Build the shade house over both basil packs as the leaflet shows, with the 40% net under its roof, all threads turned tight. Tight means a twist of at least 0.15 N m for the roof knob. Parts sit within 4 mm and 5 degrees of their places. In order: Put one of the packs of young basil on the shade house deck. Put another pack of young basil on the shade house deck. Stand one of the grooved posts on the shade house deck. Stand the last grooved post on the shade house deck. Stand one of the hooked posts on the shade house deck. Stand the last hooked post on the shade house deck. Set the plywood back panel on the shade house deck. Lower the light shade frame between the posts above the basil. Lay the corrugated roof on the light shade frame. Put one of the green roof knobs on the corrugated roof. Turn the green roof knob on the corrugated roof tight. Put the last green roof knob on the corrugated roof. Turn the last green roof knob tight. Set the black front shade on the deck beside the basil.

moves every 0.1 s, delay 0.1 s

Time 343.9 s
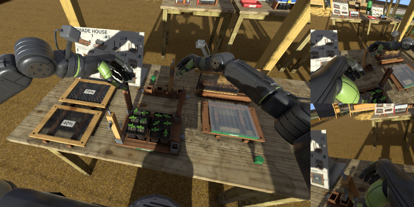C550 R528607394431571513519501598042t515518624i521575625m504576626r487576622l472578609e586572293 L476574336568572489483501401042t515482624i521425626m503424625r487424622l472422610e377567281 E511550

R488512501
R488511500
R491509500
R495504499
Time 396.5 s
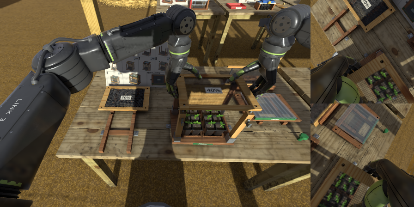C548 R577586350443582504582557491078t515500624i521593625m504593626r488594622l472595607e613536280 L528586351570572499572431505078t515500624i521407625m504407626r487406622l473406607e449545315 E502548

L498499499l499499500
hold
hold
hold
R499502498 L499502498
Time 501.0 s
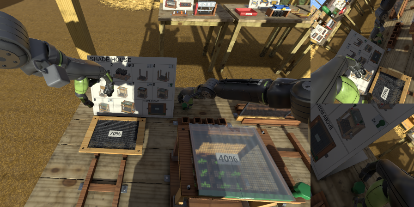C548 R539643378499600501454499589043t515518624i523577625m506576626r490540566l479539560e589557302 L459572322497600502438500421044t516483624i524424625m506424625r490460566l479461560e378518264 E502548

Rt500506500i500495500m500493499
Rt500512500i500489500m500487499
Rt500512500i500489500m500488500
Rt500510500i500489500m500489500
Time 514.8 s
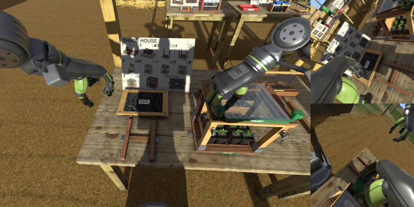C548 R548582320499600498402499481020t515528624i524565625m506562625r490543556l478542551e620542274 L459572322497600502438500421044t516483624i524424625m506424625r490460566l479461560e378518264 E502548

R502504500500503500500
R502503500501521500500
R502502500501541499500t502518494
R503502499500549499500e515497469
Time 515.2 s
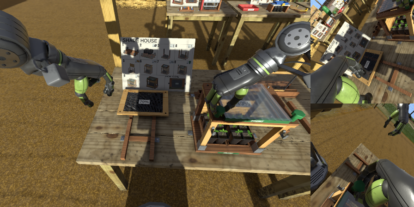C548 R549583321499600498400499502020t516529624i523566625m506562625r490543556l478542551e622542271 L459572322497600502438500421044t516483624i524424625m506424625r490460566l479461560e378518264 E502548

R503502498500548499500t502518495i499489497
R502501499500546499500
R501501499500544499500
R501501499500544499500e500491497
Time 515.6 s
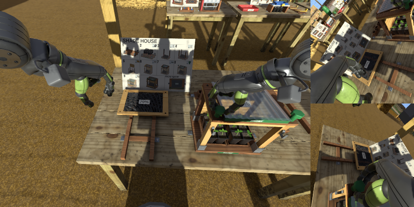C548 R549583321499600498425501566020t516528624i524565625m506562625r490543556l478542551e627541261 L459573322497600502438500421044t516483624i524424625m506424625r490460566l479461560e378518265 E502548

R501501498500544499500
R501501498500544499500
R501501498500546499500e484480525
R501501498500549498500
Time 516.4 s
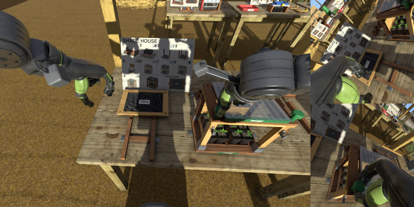C548 R549583320498600498552502585020t516528624i524565625m506562625r490543556l478542551e613526278 L459573322497600502438500421044t516483624i524424625m506424625r490460566l479461560e378518265 E502548

R501501498499553498500e450459520
R501500498499553498500e451461513
R501500498500553498500e456473511
R502500498500550498500e463481507
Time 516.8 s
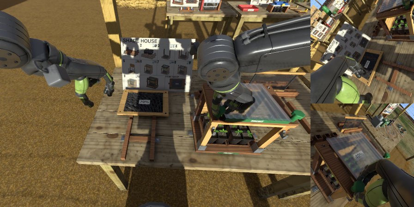C548 R549583319499600498597502524020t516528624i524564625m506562625r490543556l478542551e593511287 L459573322497600502438500421044t516483624i524424625m506424625r490460566l479461560e379518265 E502548

R502500499500533499500e476487503
R502500499500513499500
hold
hold
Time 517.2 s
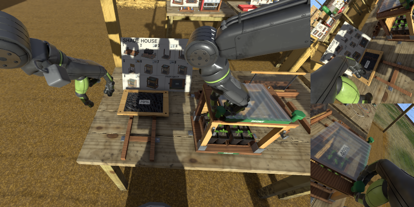C548 R549583319499600498599501485020t515528624i524564625m506562625r490543556l478542551e583505289 L459573322497600502438500421044t516483624i524424625m506424625r490460566l479461560e379518264 E502548

Rt502515496i498493498m500496498
Rt501506498i499497499m500498499
Rt500499500i500501500m500501500
Rt500497500i501503500m500503500
Rt500496500i500505500m500505500
Rt500491500i500510500m500513500r500500503l500499501 L501499499
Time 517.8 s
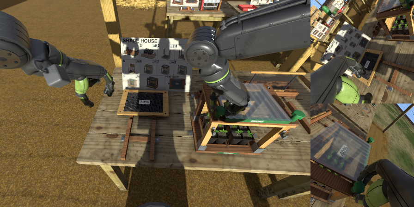C548 R549583319499600498599500485024t515525625i524566625m506563625r490543556l478542551e583505289 L459573322497600502438500421044t516483624i524424625m506424625r490460566l479461560e378518264 E502548

Rt501491499i500508500m500511500r500498506l500498505
Rt500496500r500499503l500499504
Rt500501500r500498505l501499506
hold
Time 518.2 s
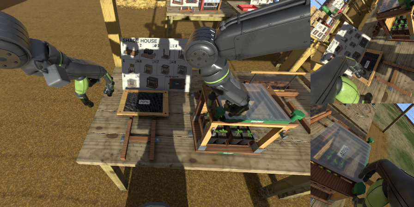C548 R549583319500600498599500485044t515516624i524575625m506575625r490542561l478540554e582505289 L459573322497600502438500421044t516483624i524424625m506424625r490460566l479461560e378518264 E502548

R501499499500498500500r500498503l501499504
R501499499500481501500r500500502
R501499500500462502500r500500502
R501499499500452502500
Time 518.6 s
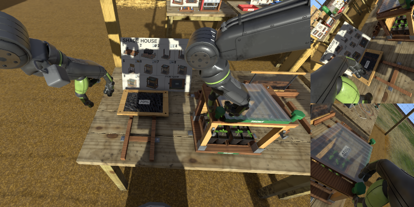C548 R549583319499600498600501496042t515518624i524575625m506576625r490540565l479539559e584505288 L459573322497600502438500421044t516483624i524424625m506424625r490460566l479461560e378518264 E502548

R502499499501449501500e530502480
R501499499501449501500
R500499499500450501500
R500499500500450501500e545521471
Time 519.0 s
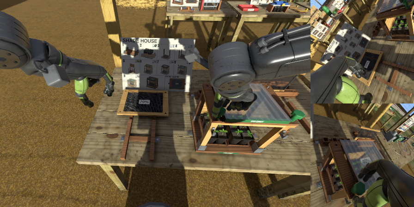C548 R549583320499600498576502565042t515518624i524575625m506576625r490540566l479539560e597506280 L459573322498600502438500421044t516483624i524424625m506424625r490460566l479461560e378518264 E502548

R500499500500450501500
R500499499500451502500
R500500499500451502500e537533466
R500500499500454501500
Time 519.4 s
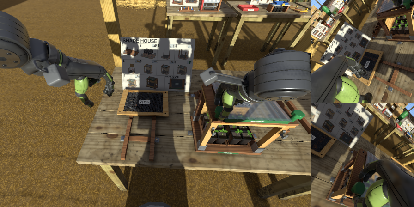C548 R549583320499600498511502599042t515518624i524575625m506576625r490540566l479539560e616518267 L459573322497600502438500421044t516483624i524424625m506424625r490460566l479461560e378518264 E502548

R499499499500457501500
R499499500500459502500
R499499500500460502500e509525496
R499499500500460501500e506527505
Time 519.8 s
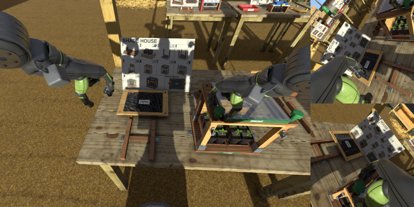C548 R548583320500600498448502585042t515518624i524575625m506576625r490540566l479539560e625529258 L459573322497600502438500421044t516483624i524424625m506424625r490460566l479461560e378518265 E502548

R499499499500458501500e502528513
R499499499500456501500
R499500499500453501500
R499499499500450501500
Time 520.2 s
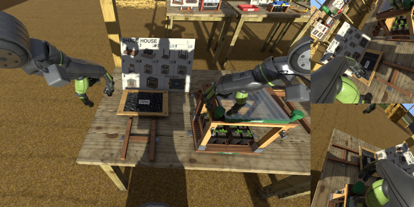C548 R548583320500600498408501538042t515518624i524575625m506576625r490540566l479539560e625539263 L459573322497600502438500421044t516483624i524424625m506424625r490460566l479461560e378518265 E502548

R499499498500449502500
R499499498500449502500
R499499498500449501500e473498537
R499499498500449500500
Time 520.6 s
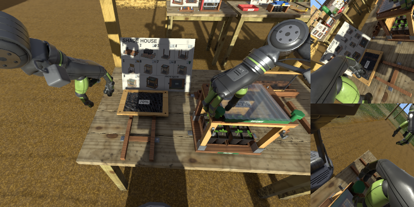C548 R548583320499600498406498465042t515518624i524575625m506576625r490540566l479539560e618541277 L459573322497600502438500421044t516483624i524424625m506424625r490460566l479461560e378518264 E502548

R499498499501462500500
R499499499500483500500
R501499498500496499500
hold
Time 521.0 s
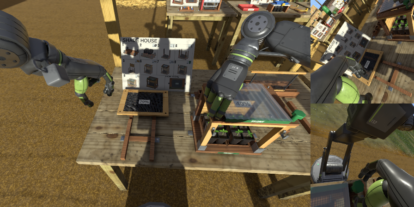C548 R548582319498600498437497422042t515518624i524575625m506576625r490540566l479539560e609541287 L459572322497600502438500421044t516483624i524424625m506424625r490460566l479461560e378518264 E502548

R501499499
hold
R500500500
R500500500
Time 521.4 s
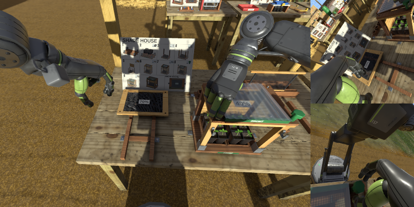C548 R548582320499600498437498422042t515518624i524575625m506576625r490540566l479539560e609540287 L459572322497600502438500421044t516483624i524424625m506424625r490460566l479461560e378518264 E502548

R500500500
hold
hold
Rt500507500i500494500m500493500
Rt500512500i500489500m500488500
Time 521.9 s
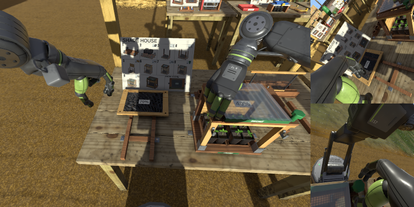C548 R548583320499600498437498422042t515518624i524575625m506576625r490540566l479539560e609540288 L459572322497600502438500421044t516483624i524424625m506424625r490460566l479461560e378518264 E502548

Rt500512500i500489500m500488500
Ri500492500
Rt501504498i499499499m500500499r500500499
Rt501511496i499496498m500499498r500500497l500500498
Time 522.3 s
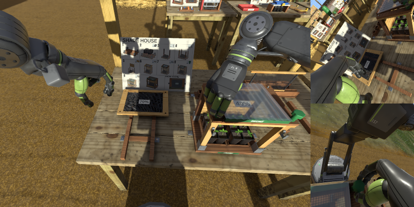C548 R548583320499600498437498422022t515528625i524566626m506563625r490540566l479539560e609540288 L459572322497600502438500421044t516483624i524424625m506424625r490460566l479461560e378518264 E502548

Rt502517494i498492497m500496497l501500497
Rt501515496m500495498r500500497
Rt501515496i498489497m500494498r500500497l501501497
Rt501512497i499490498m500495499r500500497
R500499498500505500500t501509497i499492498m500497499r500500497l500500498
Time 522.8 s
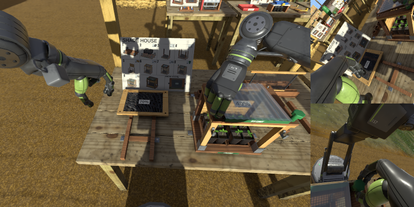C548 R548583320499600498437498422020t515530624i523567625m506563624r490540562l479539556e609541287 L459572322497600502438500421044t516483624i524424625m506424625r490460566l479461560e378518264 E502548

R500499498500524500500r500500497l500500498e515499484
R500499498501543499500l500500498
R500499497501551499500t502511497r500501498l500501498e528499464
R500499496500552500500
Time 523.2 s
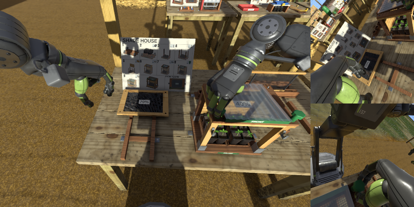C548 R548583320500600498415499448020t514529624i524566625m506562624r490540558l479540553e615541281 L459573322497600502438500421044t516483624i524424625m506424625r490460566l479461560e378518264 E502548

R500499496500552500500t503514497l500501499
R499499497500551499500t504515496i499492498m500496499r499501499l500501499e518495464
R498499497500548499500t504517495
R498499497500545499500r500501499l500501499
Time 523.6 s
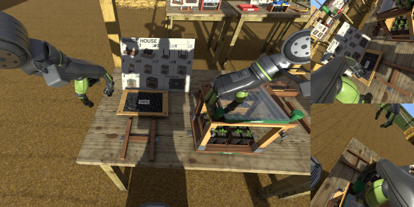C548 R548583319500600498403500523020t513529624i524566625m506562624r490541557l478541552e624540265 L458572322497600502438500421044t516483624i524424625m506424625r490460566l479461560e377518264 E502548

R498499497500543499500t505518495r500501499
R498499498501542499500r500502499
R498499498501542499500
R498499498500544499500e490483514
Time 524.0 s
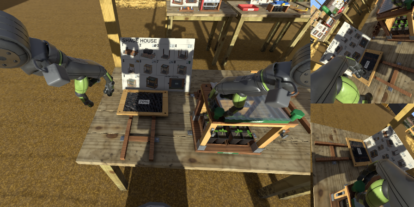C548 R548583319499600498437501577020t513529624i524565625m506562624r490543556l478542551e626538258 L458572322497600502438500421044t516483624i524424625m506424625r490460566l479461560e377518264 E502548

R498499499500546498500
R498499499500548498500
R498499499499551498500t507517495i499492498m500495498e466469541
R498499499499553498500
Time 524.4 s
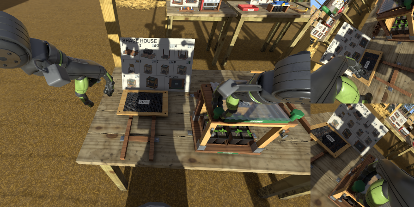C548 R548583319498600498499502600019t513529624i524566625m506562624r490543556l478542551e621530267 L458572322497600502438500421044t516483624i524424625m506424625r490460566l479461560e377518265 E502548

R498499499500553497500e453471543
R498499499500553497500e452475537
R499499499499553497500e451471527
R500499498499553497500t504516495i498490497e452469518
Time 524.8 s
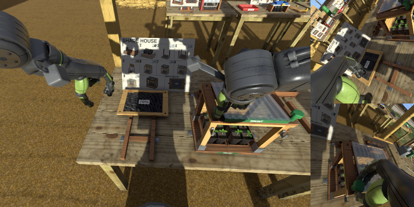C548 R548583318498600499570502571019t515530624i524566625m506562624r490543556l478542551e603518283 L459572322497600502438500421044t516483624i524424625m506424625r490460566l479461560e378518264 E502548

R500499498499553498500e454471511
R500499498499553498500e461480509
R501498498499550498500e468486507
R501498499500533499500
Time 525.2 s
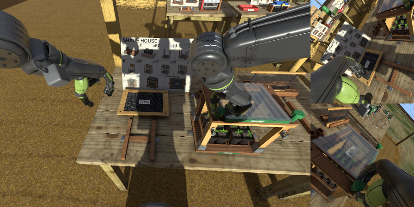C548 R548583318499600498600501500019t516530624i524567625m506562624r490543556l478542551e586507288 L459572322497600502438500421044t516483624i524424625m506424625r490460566l479461560e378518264 E502548

R501499499500512499500
R502499498t502513496i499491498m500497499
R502498498500500500500t502510497i499492498m500499500
hold
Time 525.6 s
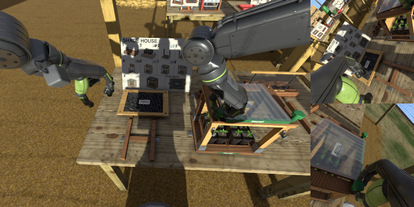C548 R548583317500600498596500471019t516529624i524567625m506562624r490543556l478542551e581505289 L459573322497600502438500421044t516483624i524424625m506424625r490460566l479461560e378518264 E502548

Rt502511497
Rt501509498i499494499
Rt501503500i499498500m500499500
R501499499t500499500i500501500m500501500
Rt500497500i500503500m500503500
Rt500496500i500505500m500505500
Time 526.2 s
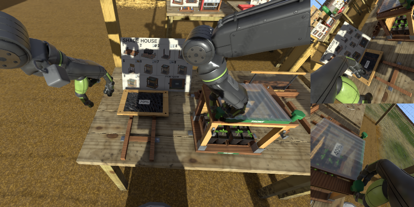C548 R548583318499600498596500471023t516527624i524568626m506563624r490543556l478542551e581505289 L459573322497600502438500421044t516483624i524424625m506424625r490460566l479461560e378518264 E502548

Rt500491500i500508500m500511501r500499502l500499501
Ri500505500m500510501r500498506l501498505
Rt499495500r500498504l500498504
Rr500497504l501499506
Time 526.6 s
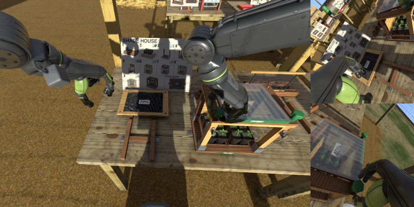C548 R548583318499600498596500471040t516519624i524575626m506574625r490542560l478540554e581505289 L459573322497600502438500421044t516483624i524424625m506424625r490460566l479461560e378518264 E502548

Rr500498504
R501499499500497500500l501499504
R501499499500480501500l500500502e504496495
R501499499500460501500r500500502l500500501
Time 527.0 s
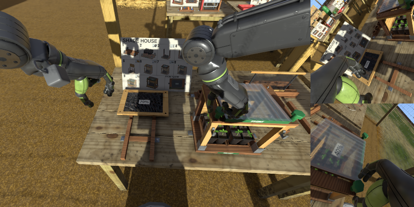C548 R548583318499600498597500476042t515518624i524575626m506575625r490539564l479539559e581505289 L459573322497600502438500421044t516483624i524424625m506424625r490460566l479461560e378518264 E502548

R502499499500449501500r500501501
R501499499500447501500r500501501
R501499499500447502500e535505478
R501499499500447502500
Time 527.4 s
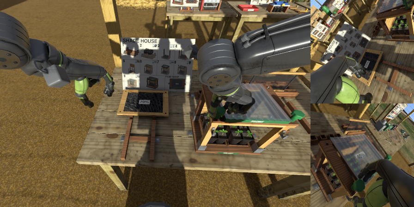C548 R548583318499600498587502549042t515518624i524575626m506575625r490540565l479539560e590504284 L459573322498600502438500421044t516483624i524424625m506424625r490460566l479461560e378518264 E502548

R501500499500447501500
R500500499500448501500e548526469
R500499499500448502500
R500499499500449502500e542535464
